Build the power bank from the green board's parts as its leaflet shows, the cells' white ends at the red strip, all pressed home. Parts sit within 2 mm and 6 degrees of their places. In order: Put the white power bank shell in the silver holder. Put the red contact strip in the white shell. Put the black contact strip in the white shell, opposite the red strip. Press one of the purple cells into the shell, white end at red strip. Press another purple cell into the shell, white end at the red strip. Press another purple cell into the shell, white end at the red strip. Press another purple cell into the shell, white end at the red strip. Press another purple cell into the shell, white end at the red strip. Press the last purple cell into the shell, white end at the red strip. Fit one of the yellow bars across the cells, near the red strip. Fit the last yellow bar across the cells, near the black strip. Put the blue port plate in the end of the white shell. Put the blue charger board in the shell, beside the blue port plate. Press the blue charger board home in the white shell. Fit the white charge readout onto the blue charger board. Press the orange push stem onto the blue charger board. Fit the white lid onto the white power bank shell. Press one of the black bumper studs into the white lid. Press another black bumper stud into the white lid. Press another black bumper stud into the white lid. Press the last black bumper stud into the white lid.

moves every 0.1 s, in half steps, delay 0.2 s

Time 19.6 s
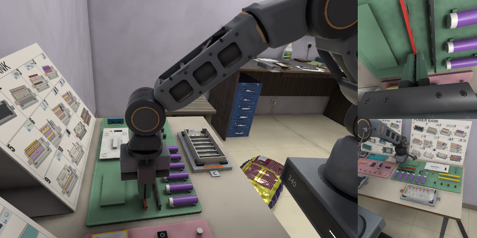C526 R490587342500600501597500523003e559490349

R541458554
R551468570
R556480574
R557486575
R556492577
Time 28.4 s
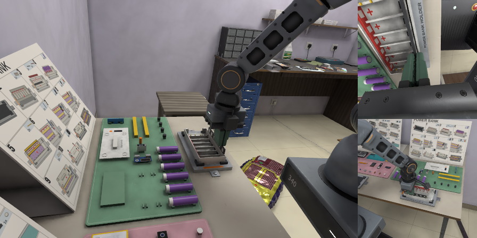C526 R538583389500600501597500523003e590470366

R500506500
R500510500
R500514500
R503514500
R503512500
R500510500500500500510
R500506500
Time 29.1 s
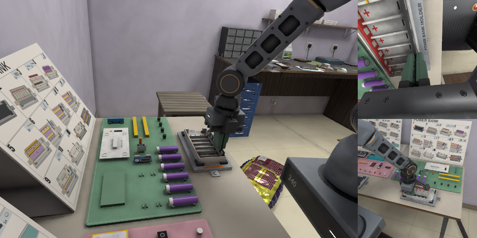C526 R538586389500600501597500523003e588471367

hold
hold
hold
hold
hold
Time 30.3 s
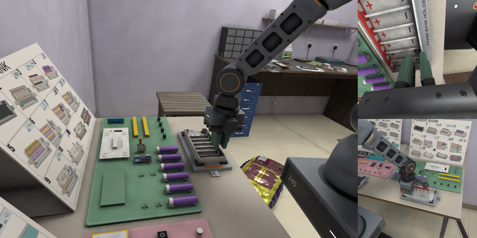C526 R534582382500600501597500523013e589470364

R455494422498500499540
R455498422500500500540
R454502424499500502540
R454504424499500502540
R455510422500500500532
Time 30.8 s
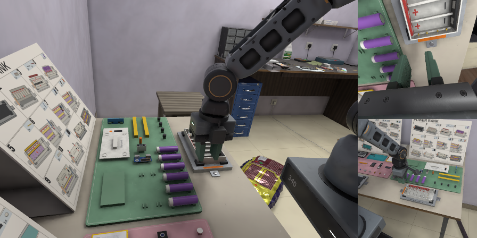C526 R522581360500600501597500523042e583472357

R457514426
R464520440
R474524456
R486520476
R495514493
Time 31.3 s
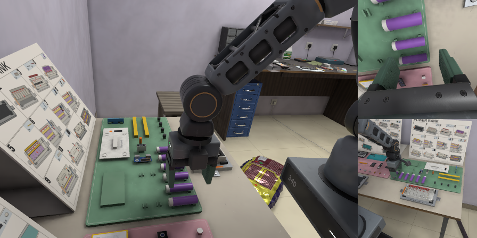C526 R511585342500600501597499523074e573478350

hold
R499502502
hold
hold
hold
R500506500
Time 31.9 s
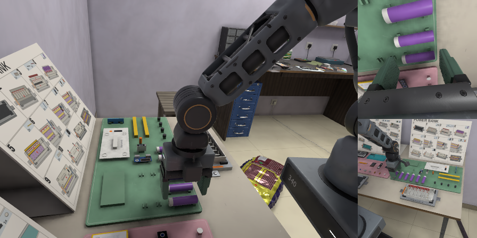C526 R511587342500600501597500523074e572479349

R501510498
R501514498
R500514500
R500512500
R500506500
R500504500
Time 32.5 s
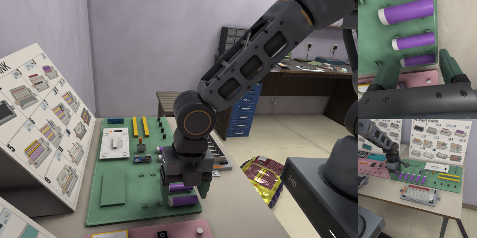C526 R511590341500600501597500523074e570481349

hold
hold
R500498500500500500460
R500498500500500500460
R500500500499500502460
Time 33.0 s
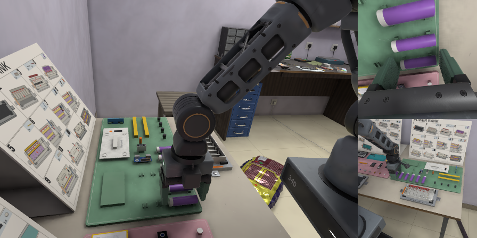C526 R511591341500600501597500523074e569481349

R500500500500500500460
R500500500500500500490
R500500500500500500490
R500500500500500500490
hold
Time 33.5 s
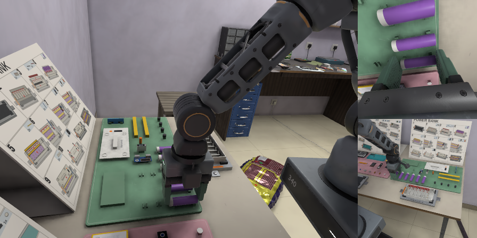C526 R511591341500600500597500523064e570481349

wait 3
R500486500
R502472504
R509460520
R520454539
R532458562
R541470580
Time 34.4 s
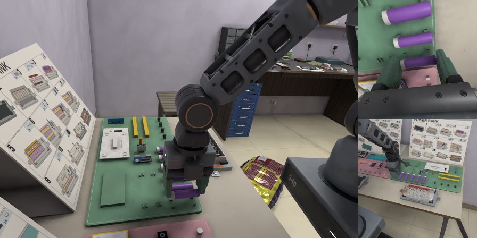C526 R513583346499600500597501523064e576476351

R545482591
R546490592
R546498589
R543506587
R534514569
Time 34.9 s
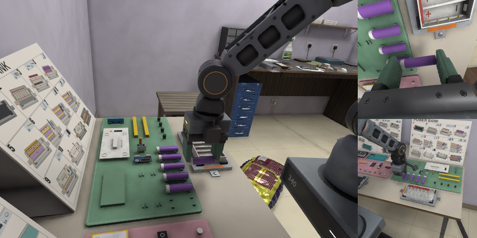C526 R525578370499600500597501523064e587471360

R525520549
R513518526
R502514510
hold
hold
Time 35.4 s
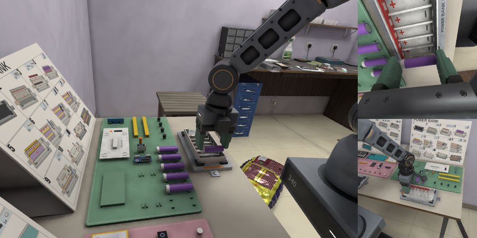C526 R531582381500600500597500523064e587471364

R500500500
hold
hold
R500506500
R501512498
R501516498
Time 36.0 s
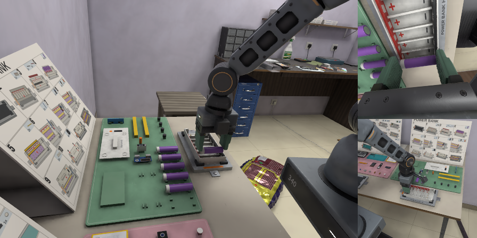C526 R531583381500600501597500523064e586472364

R500516500
R500514500
R500508500500500500510
R500504500500500500505
hold
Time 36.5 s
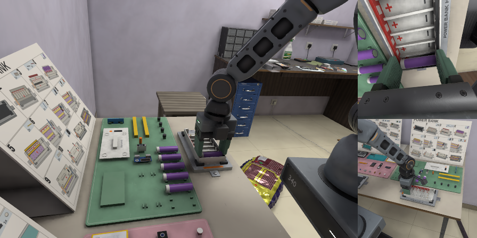C526 R531587381500600501597500523064e583473365

hold
hold
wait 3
R500500500500500500477
hold
hold
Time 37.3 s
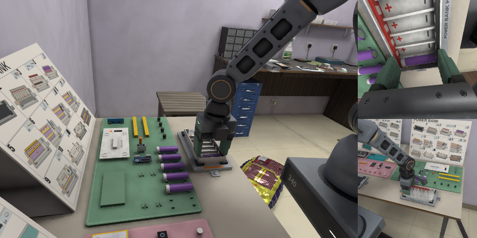C526 R531587381500600501597500523065e583473365

hold
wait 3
R500502500
R500506500
R500510500
R500512500
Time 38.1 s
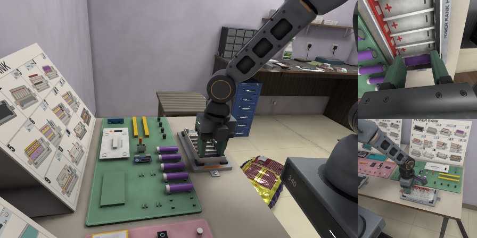C526 R531588381500600501597500523046e583473365

R500514500
R500516500
hold
hold
R500504500
R500488497
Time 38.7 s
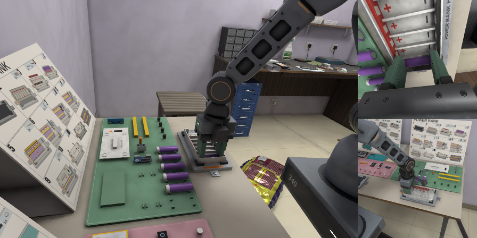C526 R531588381500600500597500523046e582473366

R490470487
R479458472500500500528
R465468454
R454486439
R449496433
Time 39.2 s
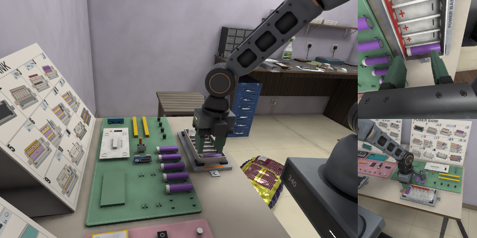C526 R526581375500600500597500523048e585472362

R449502433
R449508433
R452514435
R462522448
R472526462
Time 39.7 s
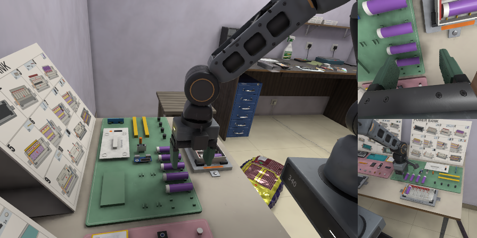C526 R511583355500600501597500523074e576476355

R485524480
R494516495
R500506500
R500502500
hold
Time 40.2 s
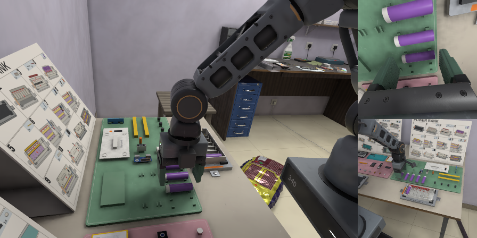C526 R509587351500600500597500523074e570480353

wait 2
R502504501
R500510500
R500514500
R500514500
R500512500
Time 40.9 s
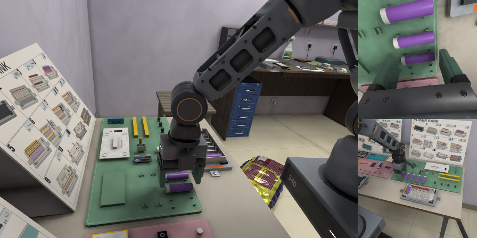C526 R508589351500600500597500523074e569481353

R500508500
hold
hold
R500500500500500500460
R500500500500500500460
R500500500500500500460
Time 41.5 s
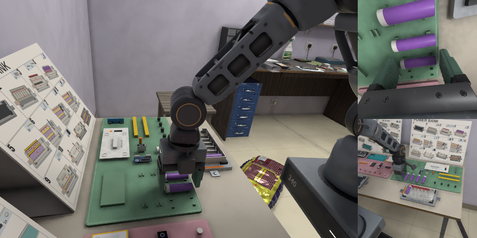C526 R508591351500600500597500523074e568481353

R500500500500500500460
R500500500500500500490
R500500500500500500490
R500500500500500500490
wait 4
R500486500
R502472504
R510460519
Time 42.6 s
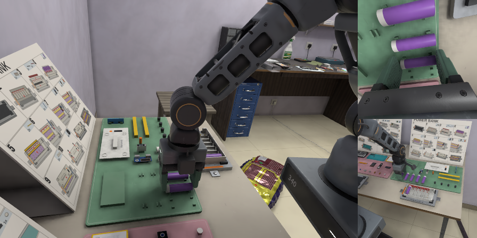C526 R509591351500600500597500523064e569481353

R522454536
R534460556
R541470570
R545482575
R546490576
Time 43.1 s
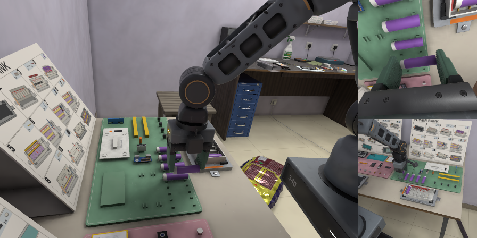C526 R514580361500600500597500523064e579474358

R545498578
R543504577
R538512562
R529518547
R515518525
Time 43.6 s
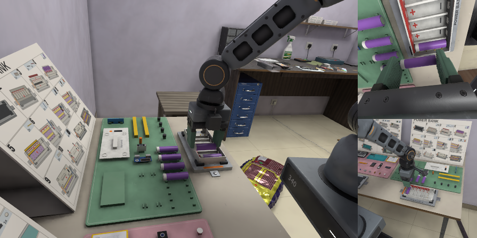C526 R528580383500600500597500523064e586471365

R505514509
R500508500
hold
R500500500
hold
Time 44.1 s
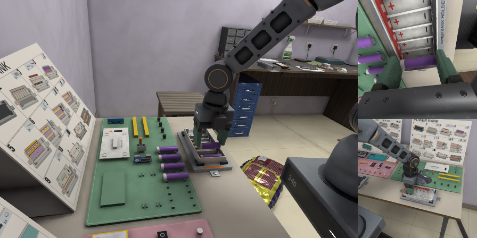C526 R530583387500600500597500523064e585472366

hold
R500506500
R500512500
R500516500
R500516500499500502500
R500512500
R500508500500500500510
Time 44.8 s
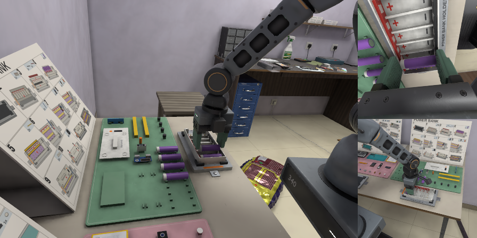C526 R530586387500600500597500523064e583473367

R500504500500500500505
hold
hold
hold
hold
